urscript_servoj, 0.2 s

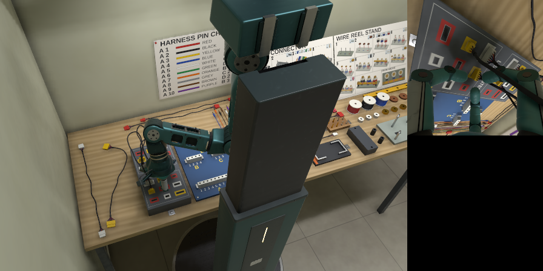R joints -66 -7 110 25 -111 75, 176 234 852, 26 -1 -97, 97 -4 26, 29, tips 0 -23 136, 19 11 134, -20 11 137. Torso joints 775. Base. Camera -571 386 1924, 61 -26 -75, -38 -93 2
servoj([-1.1439, -0.1221, 1.9273, 0.4380, -1.9438, 1.3137])
rq_move(206)
set_thumb([0.000, -0.023, 0.136])
set_index([0.019, 0.011, 0.134])
set_middle([-0.020, 0.011, 0.137])
set_torso([0.775])
set_base([0.000, 0.000, 0.0000])

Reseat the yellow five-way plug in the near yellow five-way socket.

servoj([-1.1343, -0.1208, 1.9143, 0.4345, -1.9437, 1.3038])
rq_move(203)
set_thumb([0.000, -0.023, 0.137])
set_index([0.020, 0.012, 0.137])
set_middle([-0.020, 0.012, 0.137])
set_base([0.000, 0.000, -0.0005])
